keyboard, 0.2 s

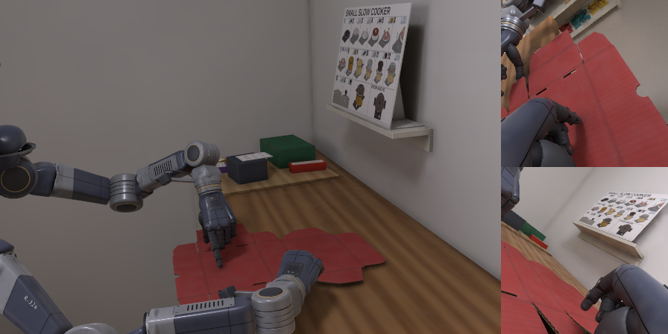R 70 530 968, 24 71 67, 24 -71 66, 21, tips 15 22 124, 15 73 125, 6 44 74, -10 40 66, -21 39 60. L -125 534 1147, -4 99 11, -33 -12 94, 71, tips 15 12 123, 15 -105 124, 6 -43 75, -10 -40 66, -21 -39 59. Base. Camera 1421, -2 28 96, 100 6 0

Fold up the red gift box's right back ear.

L> d29 f3 s10 k4 e2 l1 index 1 1 0
